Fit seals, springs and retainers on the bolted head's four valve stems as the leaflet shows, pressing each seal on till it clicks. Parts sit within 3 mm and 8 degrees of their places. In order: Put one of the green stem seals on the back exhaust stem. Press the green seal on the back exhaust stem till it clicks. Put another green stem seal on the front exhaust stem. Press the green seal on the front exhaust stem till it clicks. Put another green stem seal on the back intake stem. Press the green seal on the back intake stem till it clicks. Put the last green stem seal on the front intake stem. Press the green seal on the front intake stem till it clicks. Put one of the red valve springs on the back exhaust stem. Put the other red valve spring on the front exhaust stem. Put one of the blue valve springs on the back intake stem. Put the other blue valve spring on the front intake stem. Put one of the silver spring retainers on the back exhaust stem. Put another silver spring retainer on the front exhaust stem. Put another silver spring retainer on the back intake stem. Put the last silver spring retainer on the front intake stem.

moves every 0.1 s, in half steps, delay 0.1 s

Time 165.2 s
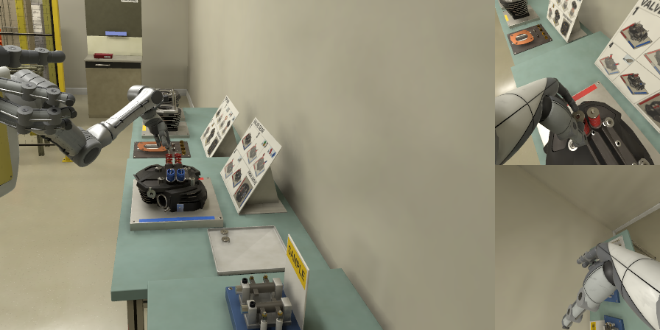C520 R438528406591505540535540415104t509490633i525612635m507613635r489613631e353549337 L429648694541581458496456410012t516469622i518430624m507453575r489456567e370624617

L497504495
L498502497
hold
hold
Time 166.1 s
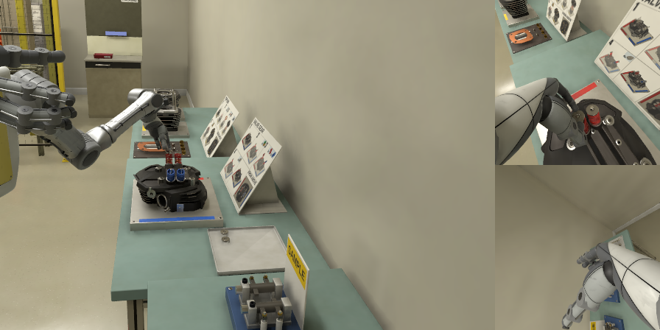C520 R438528406591505540535540415104t509490633i525612635m507613635r489613631e353549337 L430651692540582459496457410012t516469622i518430624m507453575r489456567e369626615

L499504496
L498502497502500499500
hold
hold
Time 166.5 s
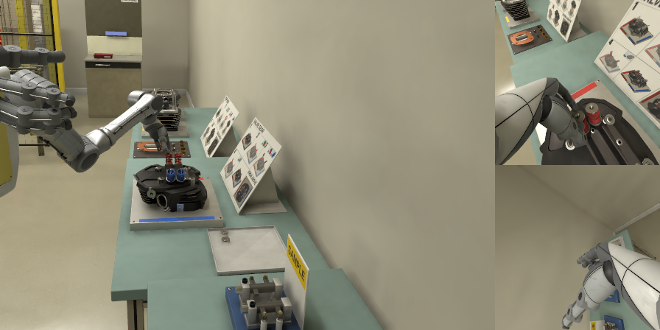C520 R438528406591505540535540415104t509490633i525612635m507613635r489613631e353549337 L430653692541582461496459409012t516469622i518430624m507453575r489456567e369627614

hold
Lt500499500i500501500
Lt500501500i500501500
Li500499500
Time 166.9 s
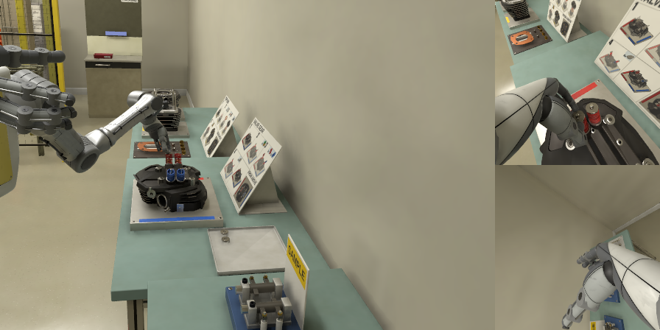C520 R438528406591505540535540415104t509490633i525612635m507613635r489613631e353549337 L430652692541582461496459409012t516470622i518430624m507453575r489456567e369628614

Lt500501500
Lt500501500i500498500
Lt500502500i500498500
Lt499504500i499496500m500500501r500500501
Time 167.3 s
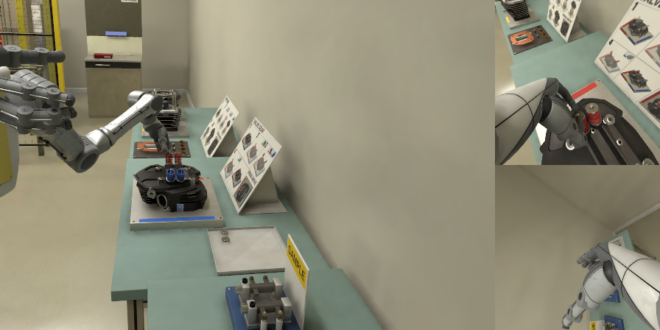C520 R438528406591505540535540415104t509490633i525612635m507613635r489613631e353549337 L430652692541582461496459409014t516471622i518429624m507453575r489456567e369628614

Lt500503500m500500503r500501502
Lm500500504r500501503
hold
Lm499500502r500500502
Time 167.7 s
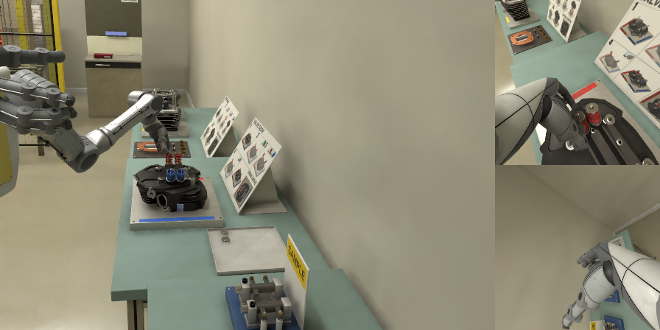C520 R438528406591505540535540415104t509490633i525612635m507613635r489613631e353549337 L430652692541582461496459409019t516474622i517425624m507453578r489457570e369628614

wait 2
L496486505
L498470511500502500500
L505456507503504500500
L514452492504506499500
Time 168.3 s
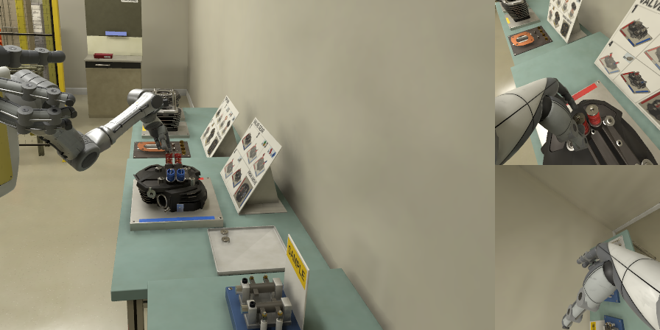C520 R438528406591505540535540415104t509490633i525612635m507613635r489613631e353549337 L430650693540582460495458409019t516474622i517425624m506453580r489457571e369626615

L533460464507514500500
L552472436512522499500
L563488416514528500500
L564498408517532500500e501536470
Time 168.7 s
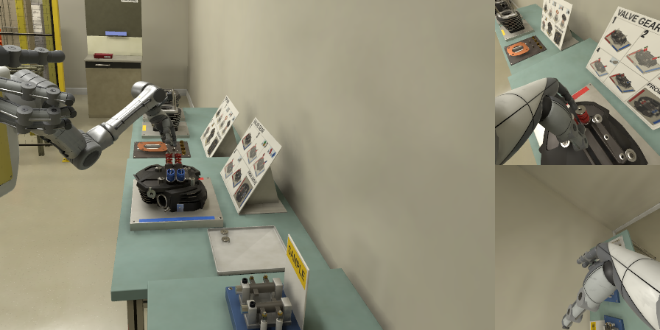C520 R438528406591505540535540415104t509490633i525612635m507613635r489613631e353549337 L436642687537585462487464408019t516474622i517425624m506453580r489457571e370627614

L563506406517534500500e498534470
L563512406516534498500
L563518406516534498500
L563522406516534498500
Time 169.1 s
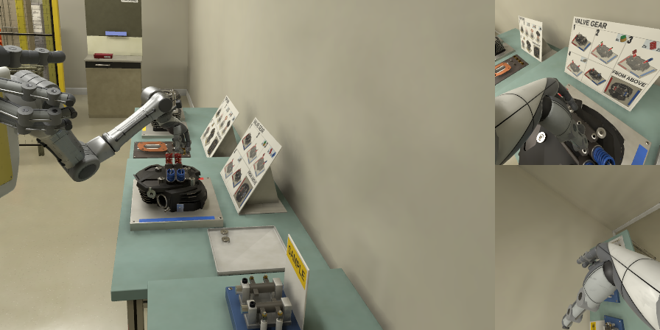C520 R438528406591505540535540415104t509490633i525612635m507613635r489613631e353549337 L450644668528590466466476409019t516474622i517425624m506453580r489457571e370634608

L562526407516534498500
L562530407516534498500
L557534408516532498500
L557538408516532498500
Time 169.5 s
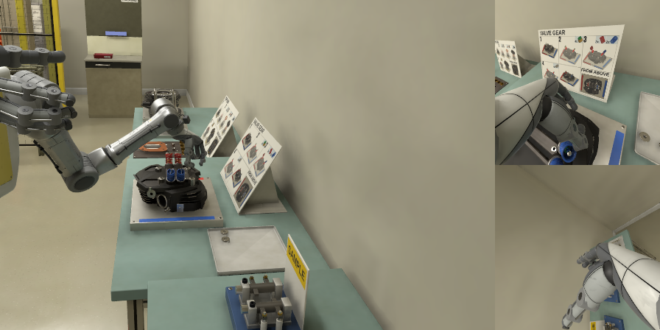C520 R438528406591505540535540415104t509490633i525612635m507613635r489613631e353549337 L462649649520594472446487417019t516474622i517425624m506453580r489457571e372640601

L555544412516532498500
L555550415516532498500
L551558420516532498500
L547566425516530498500
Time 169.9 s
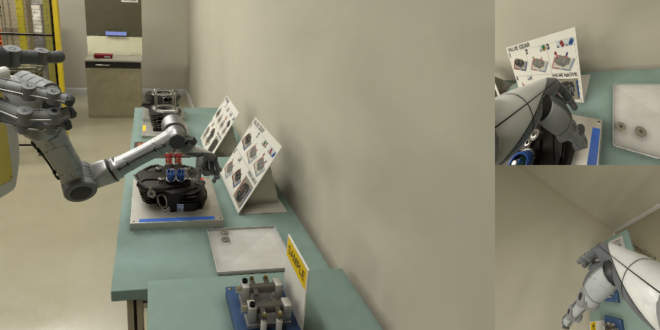C520 R438528406591505540535540415104t509490633i525612635m507613635r489613631e353549337 L474659631515597479428496431019t516474622i517425624m506453580r489457571e373645594

L538574436513526498500
L528578450509518499500
L515570470504510499500
L507554485502506499500
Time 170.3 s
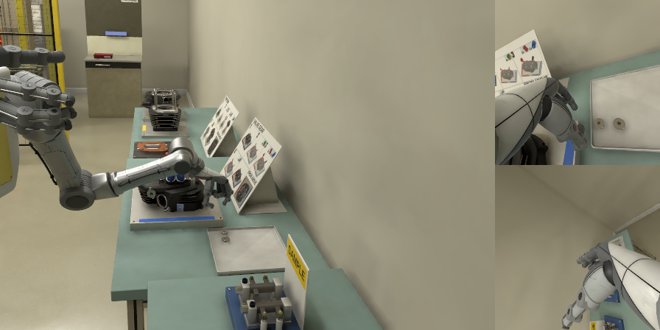C520 R438528406591505540535540415104t509490633i525612635m507613635r489613631e353549337 L483674618512598487416502445019t516474622i517425624m506453580r489457571e374649588

L501534494
L499520498
hold
hold
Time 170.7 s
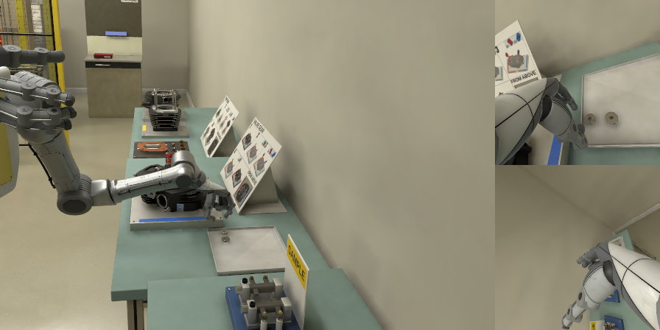C520 R438528406591505540535540415104t509490633i525612635m507613635r489613631e353549337 L484683616511599487415503447019t516474622i517425624m506453580r489457571e374651585

L497498500
hold
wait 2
L505510497
L514522492
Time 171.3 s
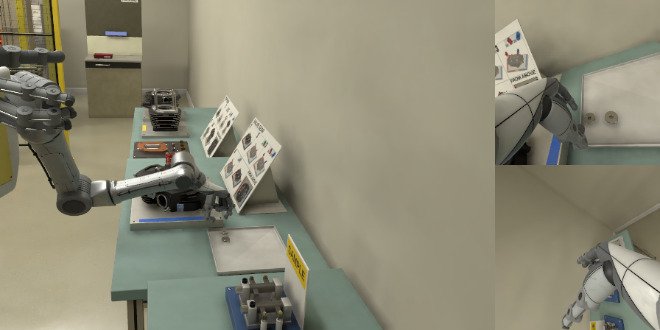C520 R438528406591505540535540415104t509490633i525612635m507613635r489613631e353549337 L484683616512598487415503447019t516474622i517425624m506453580r489457571e374651585

L517534490
L515540490
L509538491
L504530495
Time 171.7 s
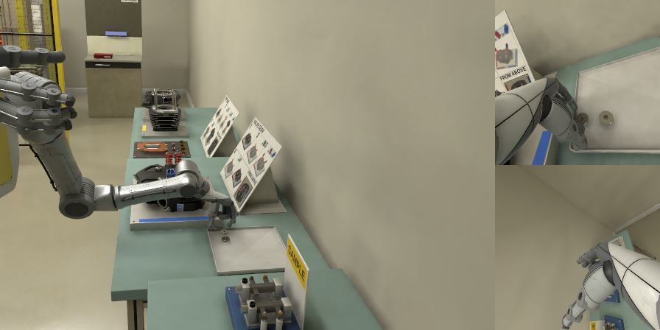C520 R438528406591505540535540415104t509490633i525612635m507613635r489613631e353549337 L488691614511598487415503447019t516474622i517425624m506453580r489457571e377652582

L500518500
L498510501
hold
hold
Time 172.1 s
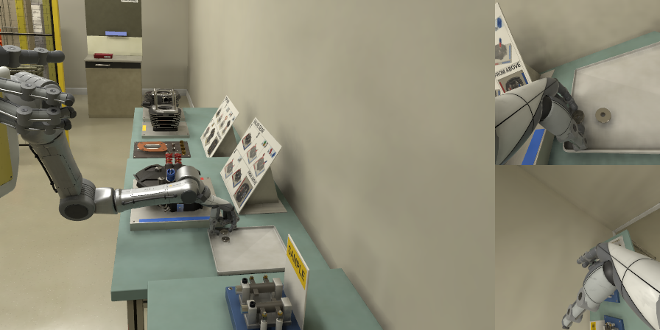C520 R438528406591505540535540415104t509490633i525612635m507613635r489613631e353549337 L488694614512598487415503447019t516474622i517425624m506453580r489457571e377653580

Lt500498500i500503499
Lt501495500i501506499
hold
Lt501496500i501505500
Lt500496500i500504500
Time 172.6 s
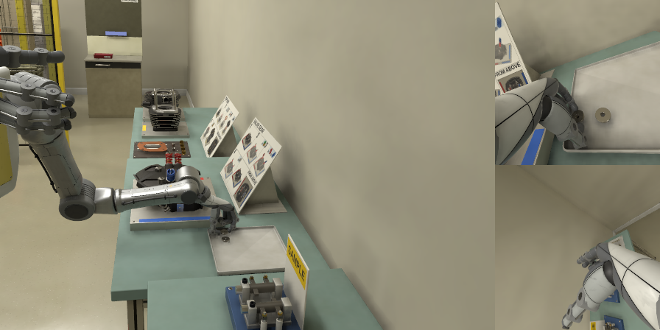C520 R438528406591505540535540415104t509490633i525612635m507613635r489613631e353549337 L488695614511598487415503447013t516470622i518429623m506453580r489457571e377653580

Lt500499500i500502499
Lt500499500m500500498r500500498
Lm500500497r500500497
Lt500498500i500503500r500500497
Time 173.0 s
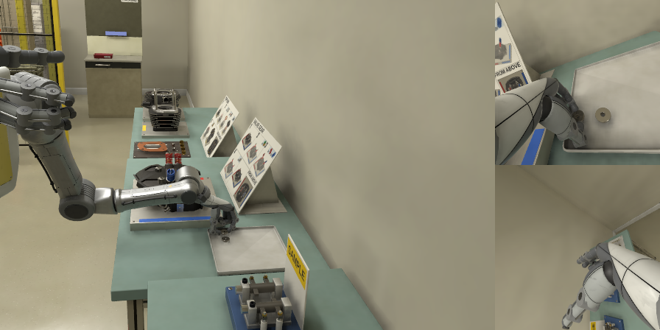C520 R438528406591505540535540415104t509490633i525612635m507613635r489613631e353549337 L488695614512598487415503447012t516469622i518430623m506453578r489456570e377653580

Lm500500497r500499497
hold
L498498501
L497484500
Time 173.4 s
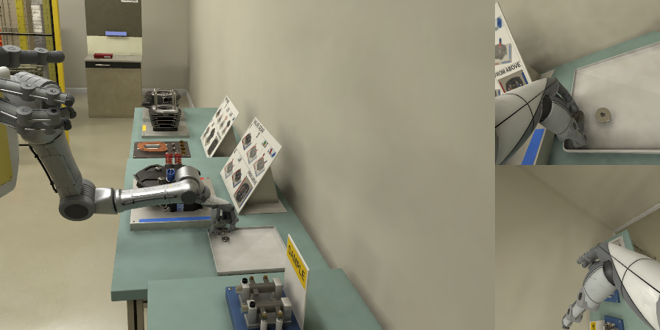C520 R438528406591505540535540415104t509490633i525612635m507613635r489613631e353549337 L488694614512598487415503447012t516469622i518430624m506453575r489456567e377653580

L496466501502498499500
L486442508505494497500
L473426514509490499500
L458412520516482498500
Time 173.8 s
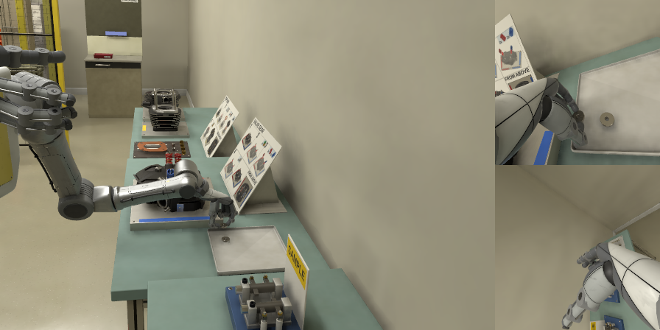C520 R438528406591505540535540415104t509490633i525612635m507613635r489613631e353549337 L486687615513599490417505445012t516470622i518431624m506453575r489455566e376653581

L447408525522476499500
L439408531525472497500
L435412536526472499500
L432416539526472499500
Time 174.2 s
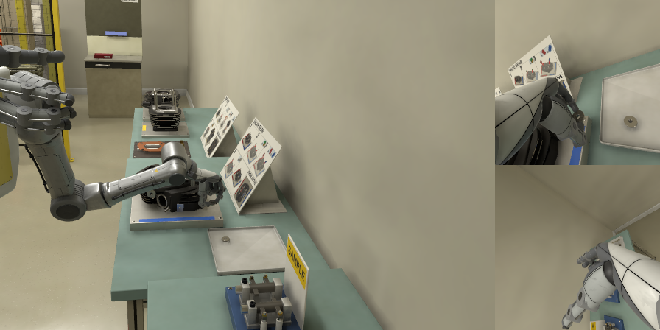C520 R438528406591505540535540415104t509490633i525612635m507613635r489613631e353549337 L476668622515599507427516433012t516470622i518431624m506453575r489455566e371654580

L430422540526470499500
L428426544526470499500
L426430548526470499500e479494508
L425440553526472499500
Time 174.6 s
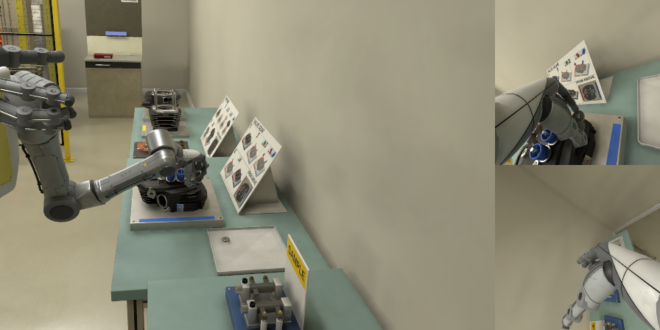C520 R438528406591505540535540415104t509490633i525612635m507613635r489613631e353549337 L462652631513595528442530424012t516470622i518431624m506453575r489455566e366654579

L429454555524474500500
L444480549517482500500
L463506541510490500500
L481516526
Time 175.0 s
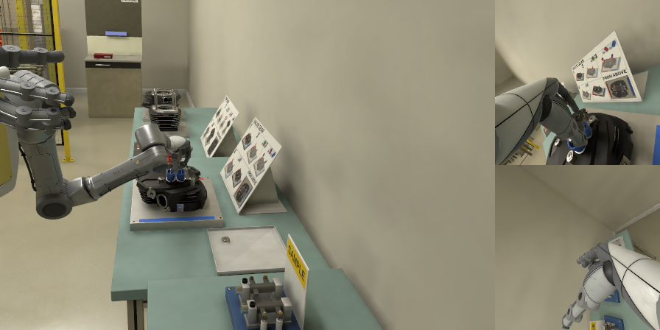C520 R438528406591505540535540415104t509490633i525612635m507613635r489613631e353549337 L449645642509590542455542421012t516470622i518431624m506453575r489455566e360653580

L492514513
L496508505
hold
hold
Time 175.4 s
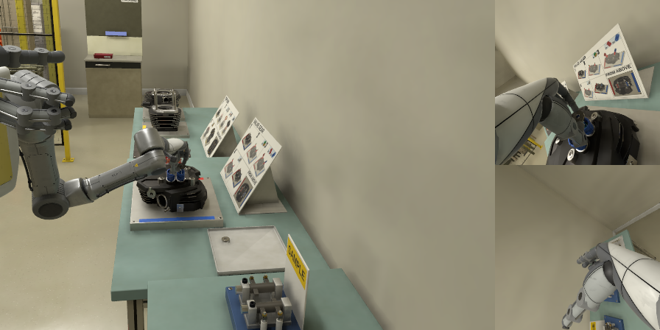C520 R438528406591505540535540415104t509490633i525612635m507613635r489613631e353549337 L447648645508590544455543421012t516470622i518431624m506453575r489455566e357653580

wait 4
L498500501
L500502503
L498506504
L496508505
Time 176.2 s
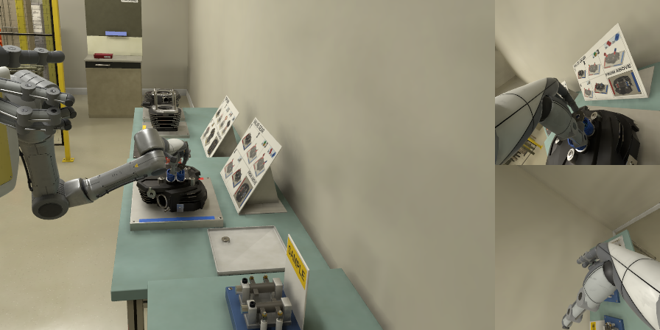C520 R438528406591505540535540415104t509490633i525612635m507613635r489613631e353549337 L448648645508590544455543421012t516470622i518431624m506453575r489455566e357653580

L496508505
L496506505
L497504502
hold
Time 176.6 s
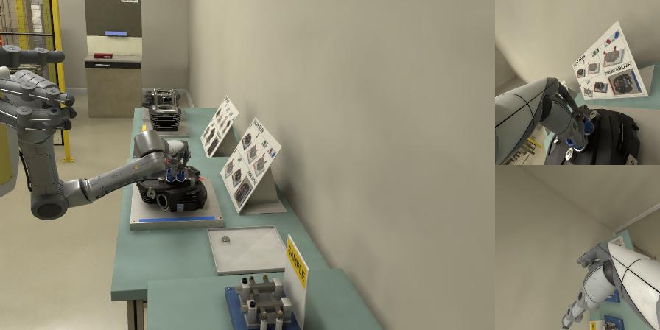C520 R438528406591505540535540415104t509490633i525612635m507613635r489613631e353549337 L447650646508590544455543421012t516470622i518431624m506453575r489455566e356653579

hold
hold
L497504502497498500500
L496510505494498499500
L497510507494500499500
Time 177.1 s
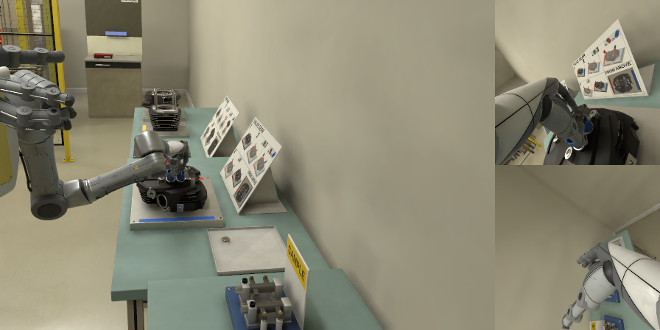C520 R438528406591505540535540415104t509490633i525612635m507613635r489613631e353549337 L447651646508590543456542420012t516470622i518431624m506453575r489455566e356653579

L499508506
L498506504497500500500
hold
hold
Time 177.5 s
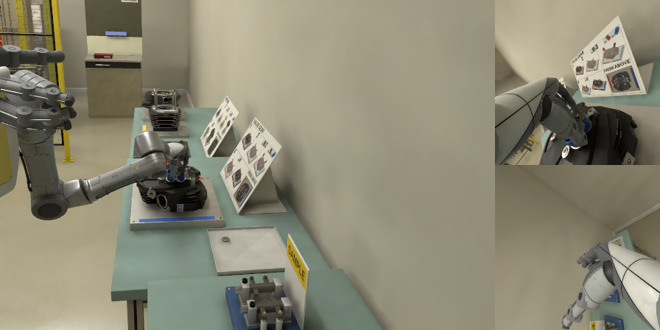C520 R438528406591505540535540415104t509490633i525612635m507613635r489613631e353549337 L447653647509591540456540419012t516470622i518431624m506453575r489455566e356653579

hold
Lt500499500i500501499
Lt500501500i500501500
Li500499500
Lt500501500
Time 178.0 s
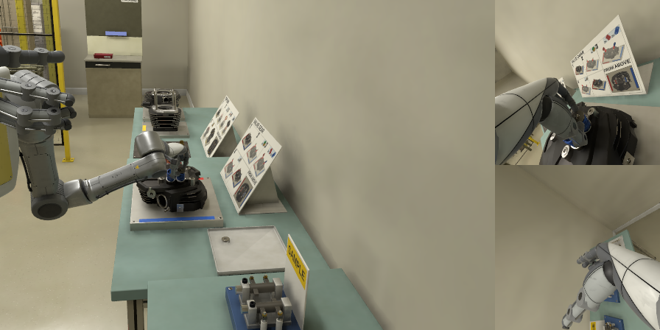C520 R438528406591505540535540415104t509490633i525612635m507613635r489613631e353549337 L447653647509591540456540419012t516470622i518430624m506453575r489455566e356653579

Lt500501500i500499500
Lt500502500i500498500
Lt499504500i499496500
Lt499503500i499495500m500500502r500500502
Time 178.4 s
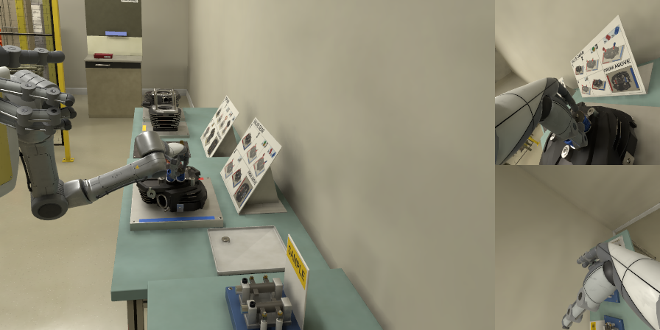C520 R438528406591505540535540415104t509490633i525612635m507613635r489613631e353549337 L447653647509591540456540419014t516471622i518429624m506453575r489455566e356653579

Lt500501500m500500503r500501503
Li500499500m500500504r500501504
hold
Li500501499m500500502
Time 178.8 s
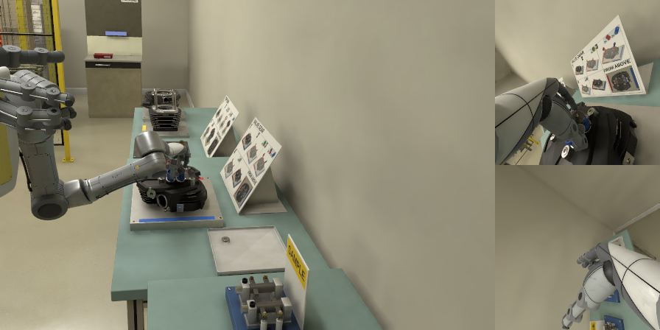C520 R438528406591505540535540415104t509490633i525612635m507613635r489613631e353549337 L447653647509591540456540419019t516474622i517424624m506453578r489456569e356653579

Lr500500501
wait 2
L500486493e500496507
L501470484
L505450472500498500500
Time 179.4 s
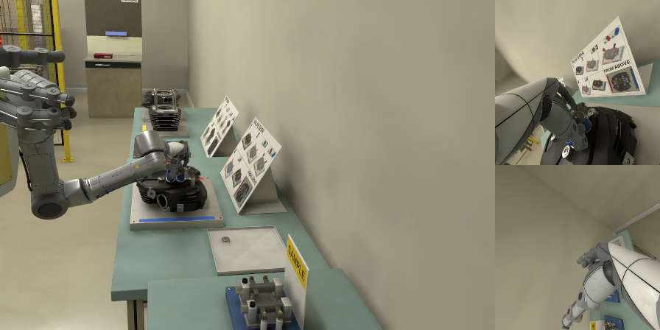C520 R438528406591505540535540415104t509490633i525612635m507613635r489613631e353549337 L447651646509591540456540419018t516474622i517425623m506453580r489457571e356653580

L513434459499494498500
L524424444493486497500
L536426433490478497500
L547438425488470496500
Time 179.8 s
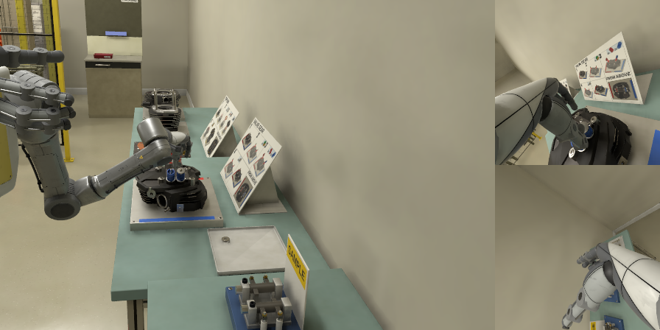C520 R437528406591505540535540415104t509490633i525612635m507613635r489613631e353549337 L451638637508592538462538416018t516474622i517425623m506453580r489457571e366653580

L556456423485466496500e665504442
L563478423484462494500e671504395
L568502422482462496500e659498362
L567524425483464497500e633488349
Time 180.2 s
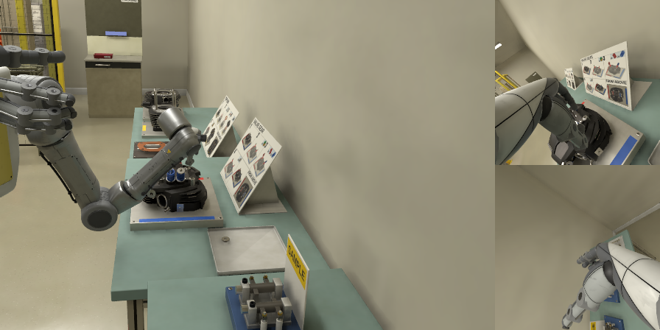C520 R438528406591505540535540415104t509490633i525612635m507613635r489613631e353549337 L463631621504595530485530406018t516474622i517425623m506453580r489457571e396654569

L565540432485464496500e605478354
L560558440485464496500e572476385
L555570446485464496500
L548582456487464495500
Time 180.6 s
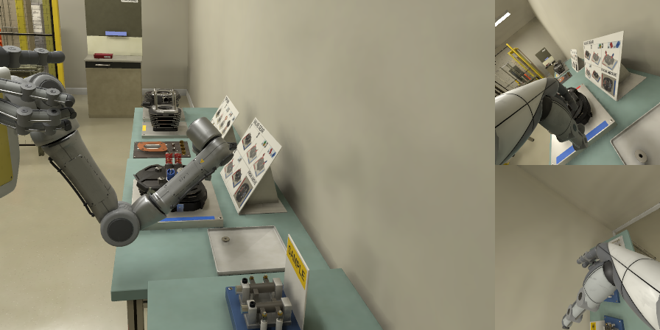C520 R438528405591505540535540415104t509490633i525612635m507613635r489613631e353548337 L476641607500598519511519402018t516474622i517425623m506453580r489457571e418651541

L540588467487464495500
L532596472487466495500
L527600479487470495500
L518602484489476495500
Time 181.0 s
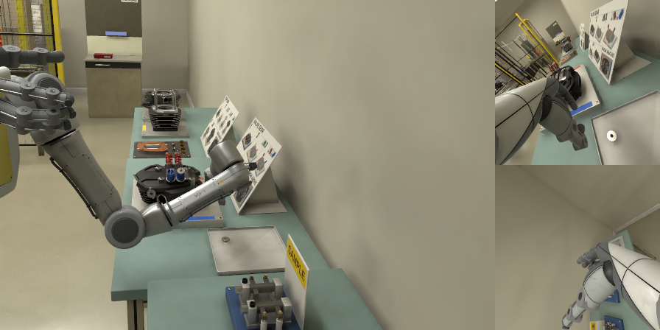C520 R438528405591505540535540415104t509490633i525612635m507613635r489613631e353548337 L484660600500600510536509407018t516474622i517425623m506453580r489457571e424648531

L510596490492484496500
L504578495495492496500
L499558498
L499536498499498498500
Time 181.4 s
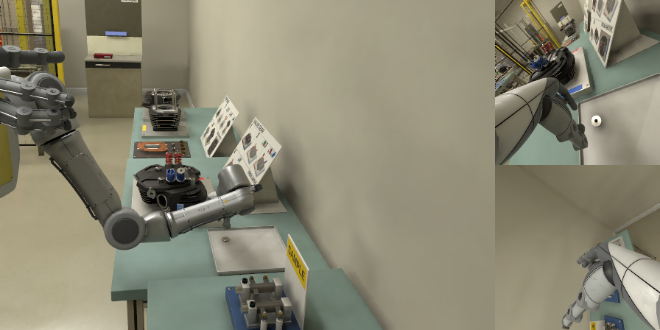C520 R438528405591505540535540415104t509490633i525612635m507613635r489613631e353548337 L486679598501600504545503411018t516474622i517425623m506453580r489457571e424647529

L497520500
L500506500
L498502501
hold
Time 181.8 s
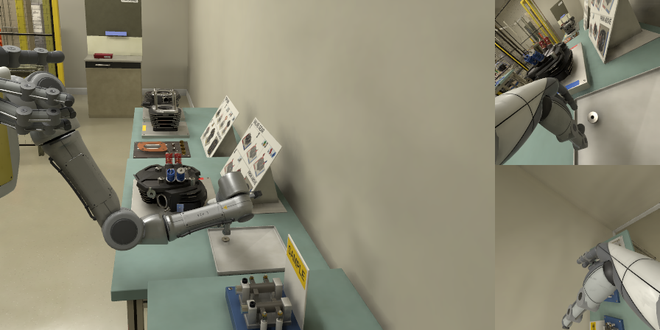C520 R438528405591505540535540415104t509490633i525612635m507613635r489613631e353548337 L487683598501600504546503411018t516474622i517425623m506453580r489457571e423648529

hold
hold
L505510507
L510522515
L513534518
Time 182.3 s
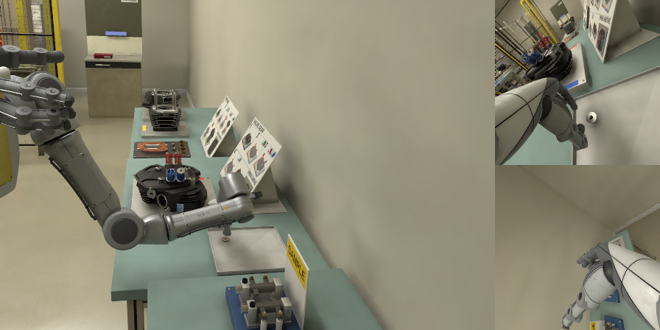C520 R437528405591505540535540416104t509490633i525612635m507613635r489613631e353548337 L487685598501600504546503411018t516474622i517425623m506453580r489457571e423648529

L512540516
L507538510
L502530506
L498518501
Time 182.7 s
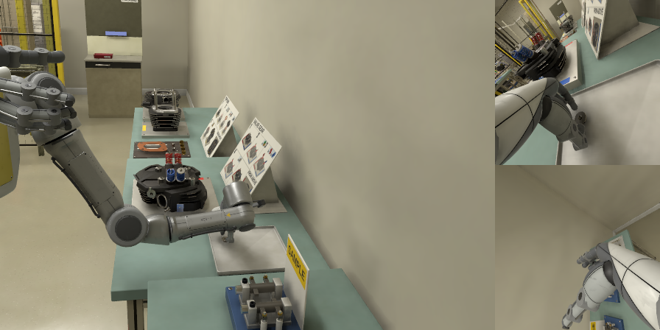C520 R438528406591505540535540415104t509490633i525612635m507613635r489613631e353548337 L490693601501600504546503411018t516474622i517425623m506453580r489457571e424647533

L497510500
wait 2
Lt500498500i500501500
Lt501495500i501505500
hold
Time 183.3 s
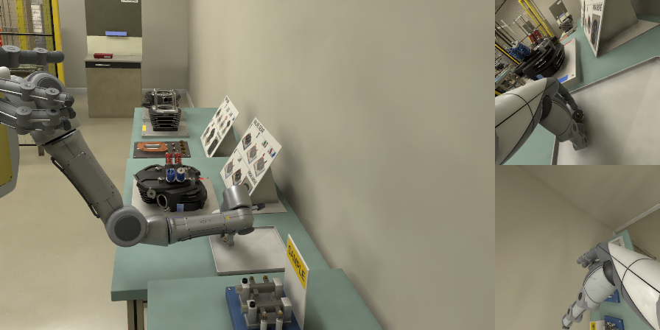C520 R438528405591505540535540415104t509490633i525612635m507613635r489613631e353548337 L490694601502600504546503411018t516473622i517425623m506453580r489457571e424647533

Lt501495500i501505500
Lt500501500i499500500
L498500501t500498499i500502499m500500499r500500499
Lm500500497r500500497
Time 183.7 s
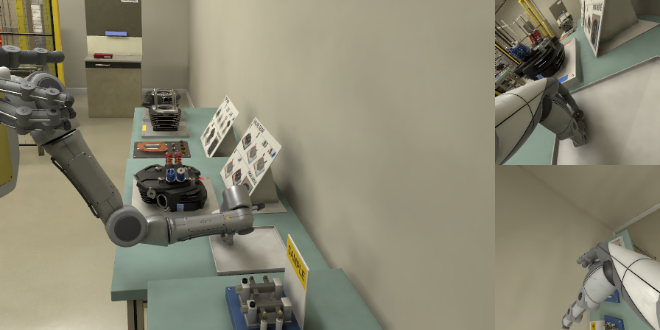C520 R438528405591505540535540416104t509490633i525612635m507613635r489613631e353548337 L490694601502600504546503411012t516469622i518429624m506453580r489457571e424648533

hold
Lt500498500i500502500m500500497r500500497
hold
hold
L498484501
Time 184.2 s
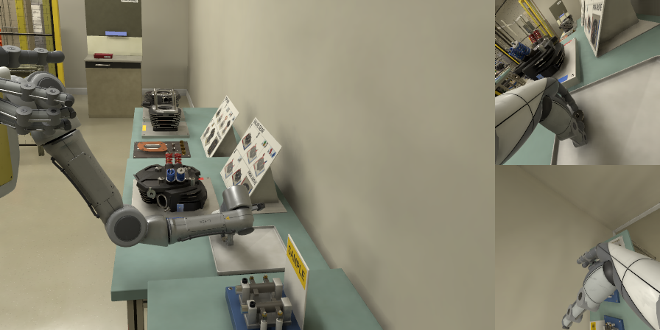C520 R438528405591505540535540416104t509490633i525612635m507613635r489613631e353548337 L490695601502600504546503411012t516469622i518429623m506453576r489456567e424648533

L495466503
L485442510504498499500
L473426517509494499500
L457416526514488500500
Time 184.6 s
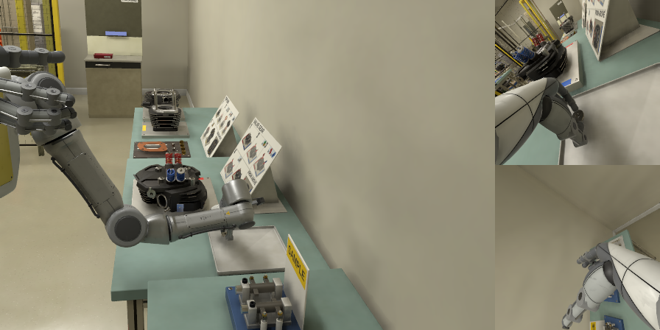C520 R438528406591505540535540415104t509490633i525612635m507613635r489613631e353548337 L489688602502600505546504411012t516469622i518429624m506453575r489456567e424648533

L444414535518484502500
L434418542521482502500
L431420544522480499500
L428426547523480501500e478512531
